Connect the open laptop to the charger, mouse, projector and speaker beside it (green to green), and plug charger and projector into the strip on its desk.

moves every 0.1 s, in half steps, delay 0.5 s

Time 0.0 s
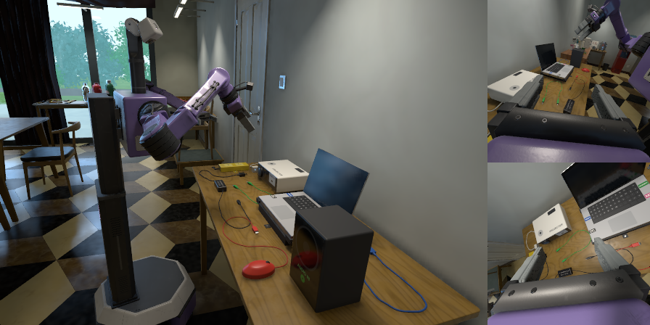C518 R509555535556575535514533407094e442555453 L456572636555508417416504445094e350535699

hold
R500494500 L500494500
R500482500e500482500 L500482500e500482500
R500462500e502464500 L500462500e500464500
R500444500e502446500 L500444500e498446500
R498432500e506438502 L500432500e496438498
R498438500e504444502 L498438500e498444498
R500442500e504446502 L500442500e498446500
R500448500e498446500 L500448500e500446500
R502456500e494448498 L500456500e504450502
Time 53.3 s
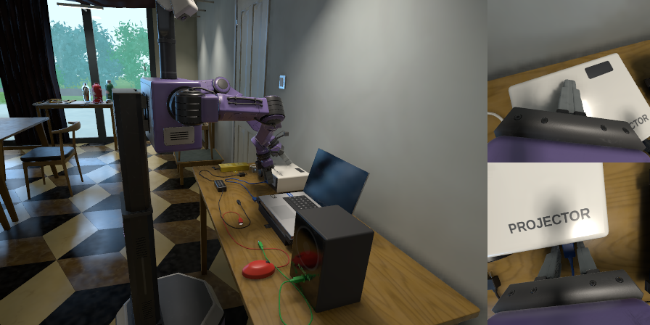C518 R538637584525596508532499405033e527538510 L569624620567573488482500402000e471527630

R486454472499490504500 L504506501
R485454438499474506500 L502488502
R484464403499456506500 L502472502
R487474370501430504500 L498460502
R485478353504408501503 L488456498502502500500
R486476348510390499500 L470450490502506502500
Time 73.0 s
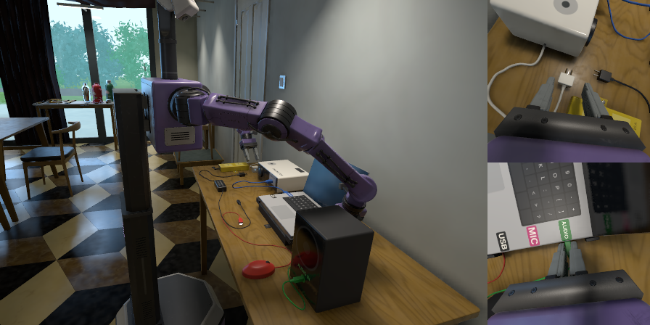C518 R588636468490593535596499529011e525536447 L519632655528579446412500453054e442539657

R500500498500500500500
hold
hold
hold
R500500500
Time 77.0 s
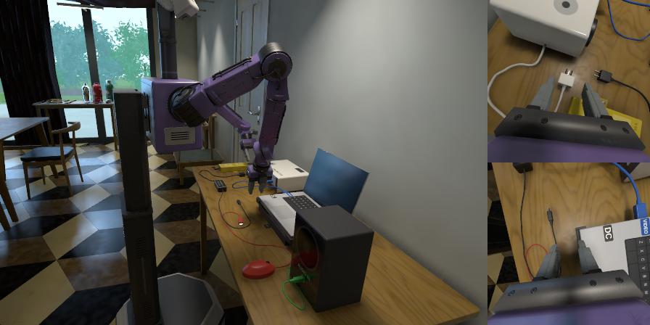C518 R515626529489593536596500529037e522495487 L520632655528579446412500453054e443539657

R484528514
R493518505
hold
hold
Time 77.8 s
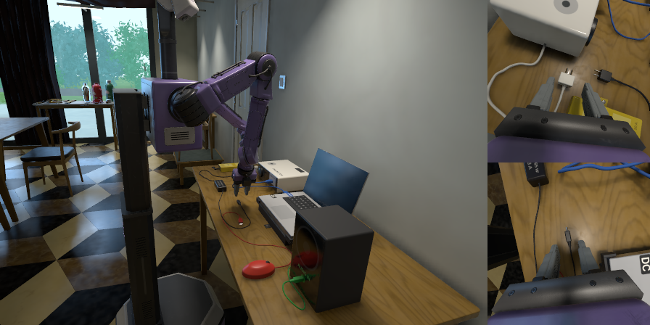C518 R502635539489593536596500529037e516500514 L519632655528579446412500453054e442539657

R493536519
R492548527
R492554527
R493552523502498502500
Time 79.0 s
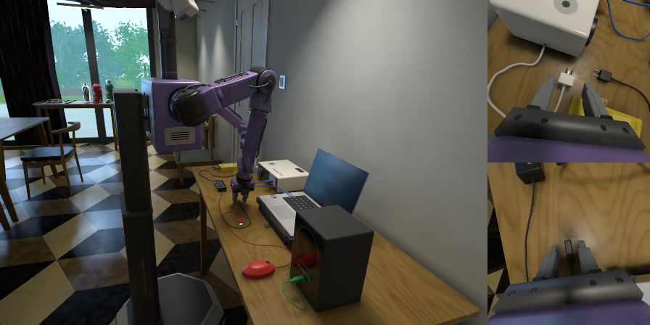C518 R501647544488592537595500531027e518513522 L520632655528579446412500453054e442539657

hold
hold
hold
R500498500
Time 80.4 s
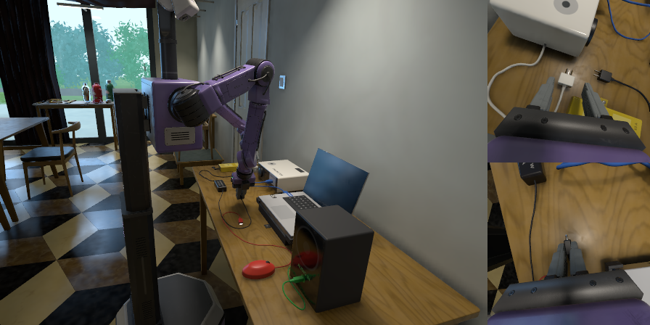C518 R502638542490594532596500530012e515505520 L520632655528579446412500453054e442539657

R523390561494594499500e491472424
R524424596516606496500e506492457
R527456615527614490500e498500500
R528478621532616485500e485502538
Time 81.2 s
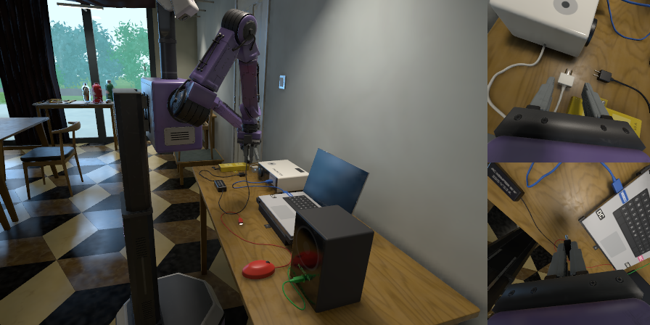C518 R511595542502600500594498466012e497472495 L520632655528579446412500453054e442539657

R544580540505622493500e529568589
R546592528504624497500e553584573
R547600515502624500500e571598556
R546604508500624500500e575604544
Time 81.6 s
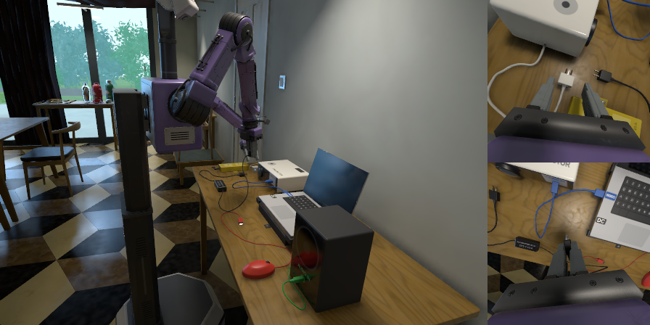C518 R515596557513599508563498422012e494473503 L519632655528579446412500453054e442539657

R544602496497624496500e572608536
R542600484492622489500e567610527
R540594466485620482500e556608524
R537586450478614477500e544604522
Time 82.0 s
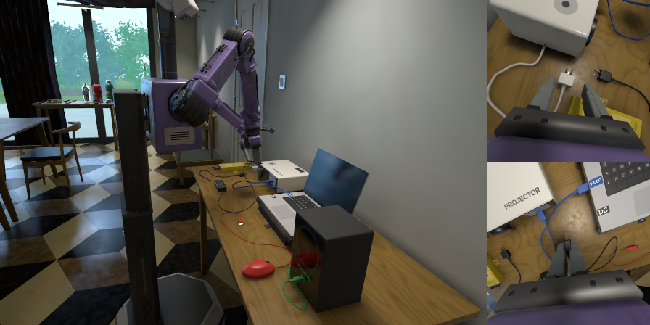C518 R521607563519598500503500400012e496481517 L519632655528579446412500453054e442539657

R532576439476600477500
R525566438477584481500
R517550449484560488500
R511534462491538493500
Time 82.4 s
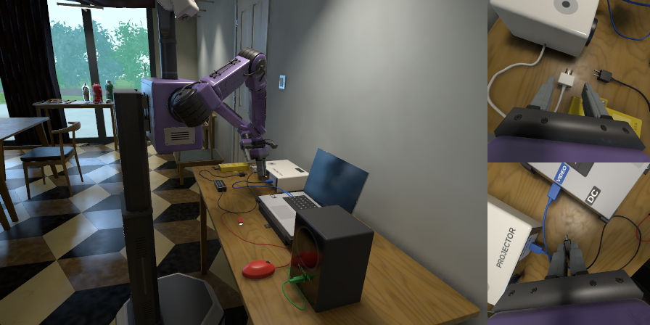C518 R528622563516598487443498418012e507497523 L519632655528579446412500453054e442539657

R506520475496520499500
hold
R501504492
hold
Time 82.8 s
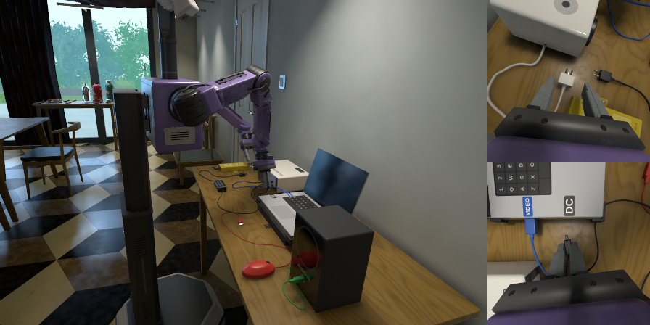C518 R533635554514593465408500462012e514514527 L520632655528579446412500453054e442539657

hold
hold
R500498498
R501498496
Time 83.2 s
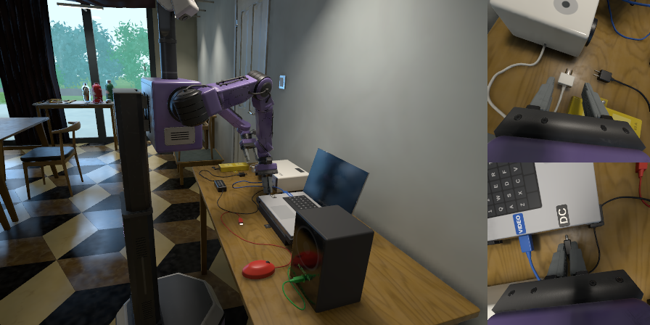C518 R534638551512592463405500470012e515517527 L519632655528579446412500453054e442539657

R501500494500502498500
R501500492
R501500490
R502500488
R504500485
R504500485
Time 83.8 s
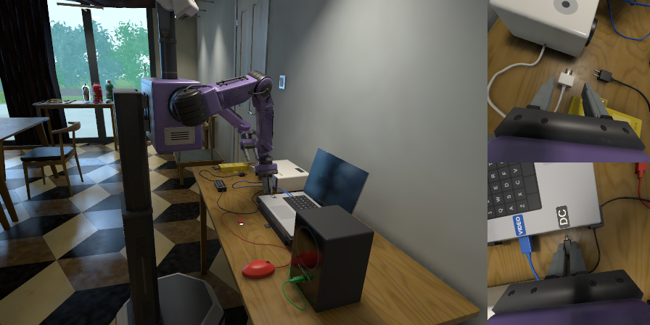C518 R534638550511592462405500470012e515517527 L519632655528579446412500453054e442539657

R504500485
R504500483
R504498483
R505498481
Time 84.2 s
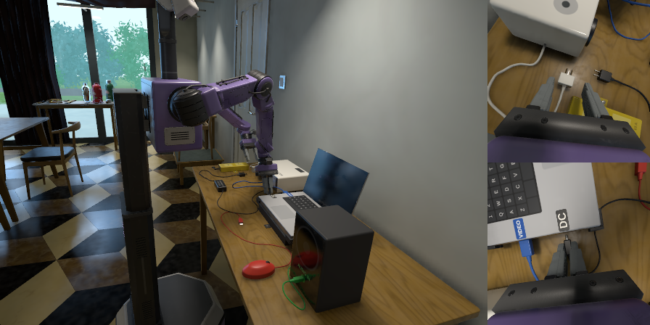C518 R534638548512592462404500471012e515516526 L519632655528579446412500453054e442539657

R505498479
R507500477
R505500477
R506500475
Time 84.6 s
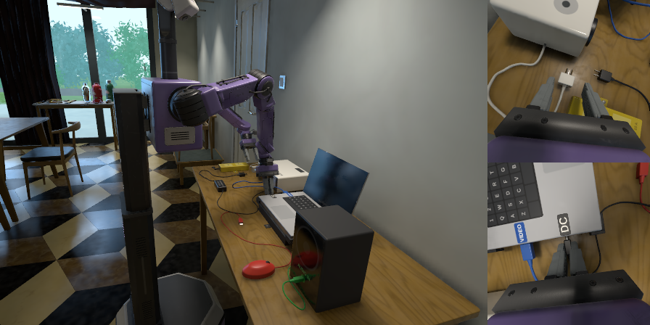C518 R535638547512592463404500470012e516515525 L519632655528579446412500453054e442539657

R508500473
R510500468
R511500464
R501500494500500500500 B500500500
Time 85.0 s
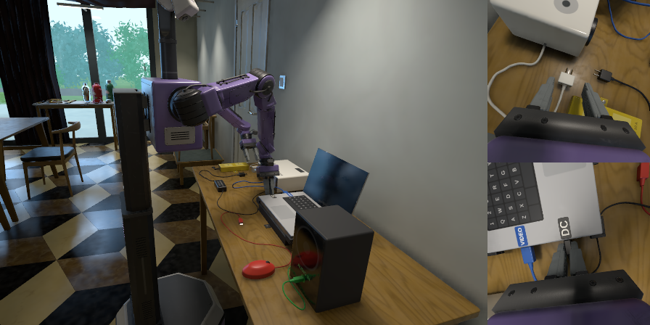C518 R535638545512592464405500470012e517515524 L519632656528579446412500453054e442539657

R501500494498502498500
hold
hold
hold
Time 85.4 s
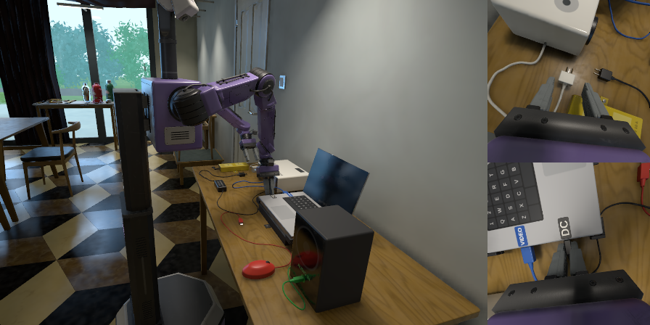C518 R535638545511593465405500470012e517514523 L519633656529579446412500453054e442539657

hold
R502500498496500499500
R500500502
R499500504496500501500 L500498498
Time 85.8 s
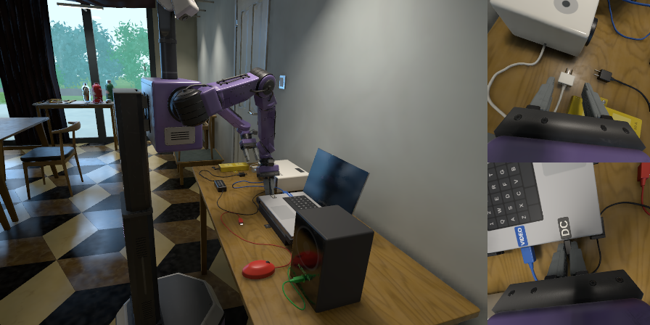C518 R535638545511593465405501470012e517514523 L519632655528579446412500453054e442539657

hold
L500500500
hold
L498500500
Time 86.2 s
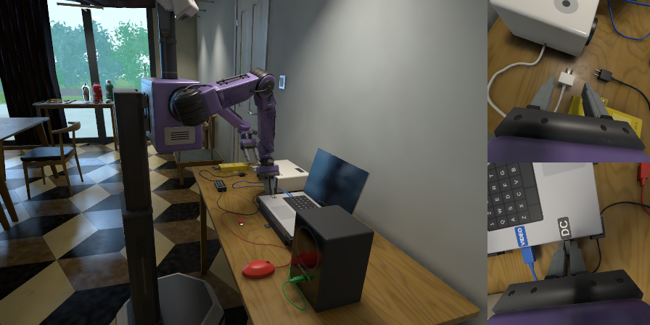C518 R535638545512593464404501471012e517514523 L519632656528579446412500453054e442539657

hold
L500500500
R500500500500500500500
hold
hold
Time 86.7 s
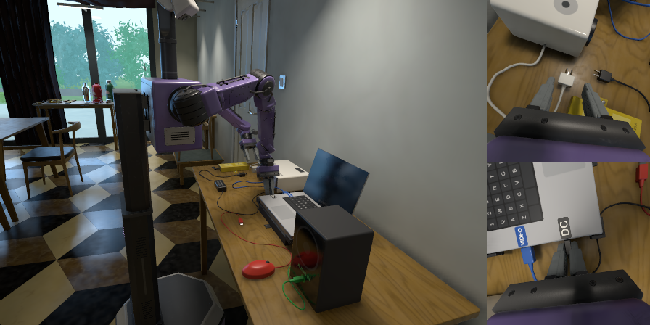C518 R535638545511592462404500471012e516515524 L519632655528579446412500453054e442539657

hold
R500500500
hold
hold
hold
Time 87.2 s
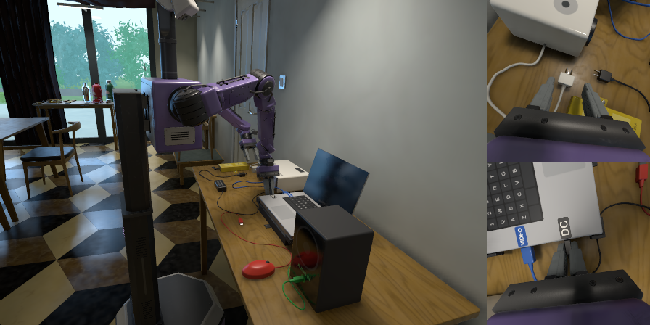C518 R535638545512592462404500471012e516515524 L519632655528579446412500453054e442539657

R500500500500500500513
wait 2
R498494502
R497484507502500500503
R495466509
R495446505506502501506
R488434484512504502500
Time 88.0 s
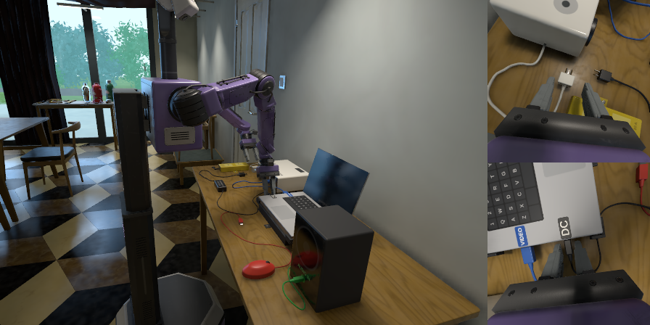C518 R535638545512592462404500471025e516515524 L519632655528579446412500453054e442539657

R479432452523508505505
R458446419529512506500
R436466392536514509500
R432484403531512508500e511438395
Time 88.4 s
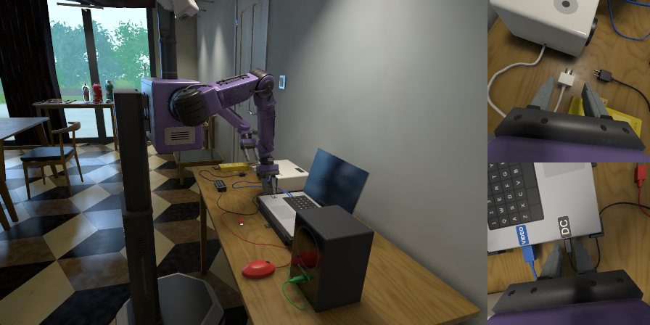C518 R535635546512592463404500471034e516512524 L519632655528579446412500453054e442539657

R446494435521508507500e528480397
R469498470e544520399
Re555550393
Re555568391
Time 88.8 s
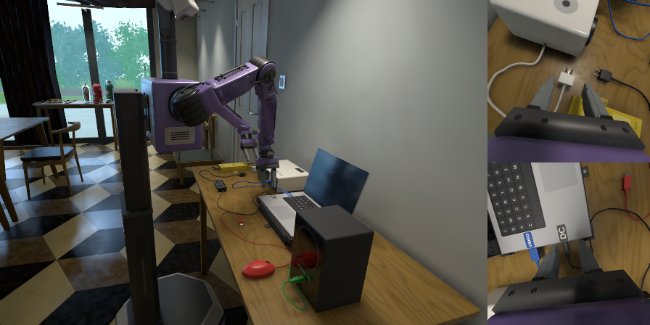C518 R532626539509596473403502475039e517499511 L519632655528579446412500453054e442539657

Re550580394
Re542590397
Re535596402
Re525600408
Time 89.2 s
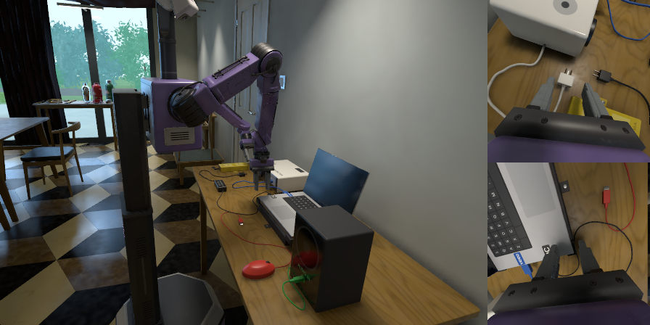C518 R524624529505599484402501479039e523498495 L519632655529579446412500453054e442539657

Re516602415
Re507606424
Re501606433
Re495602438 Le502500500
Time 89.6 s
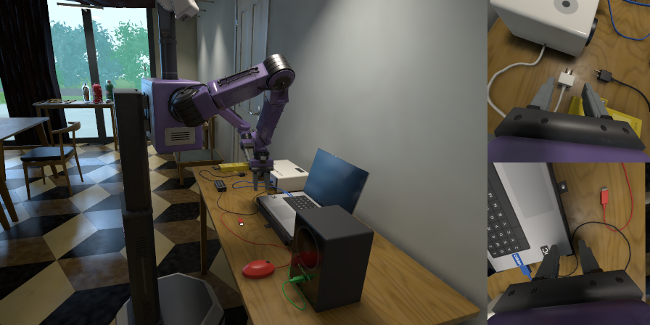C518 R524624529504599484402501479039e530510479 L519632655528579446412500453054e442539657

Re488602445
Re483598454
Re480592458
Re477588465
